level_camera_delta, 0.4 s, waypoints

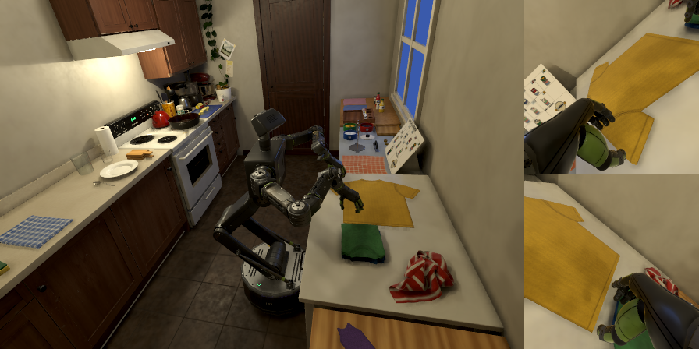R 348 885 1139, -1 100 1, 96 1 -28, 65, tips 15 11 124, 21 104 125, 4 78 126, -12 79 122, -27 88 110. L 349 893 1459, -1 100 1, -97 -1 25, 51, tips 15 -13 125, 21 -79 125, 4 -79 125, -12 -79 122, -27 -80 110. Base. Camera 1795, -6 49 87, 99 11 0

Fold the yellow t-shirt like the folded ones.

R504540503500500500486t500508500i500487500m500494500r500495500l500491499 L496536508500500500487t500494500i500506500m500508500r500506500l500506499 B500500500
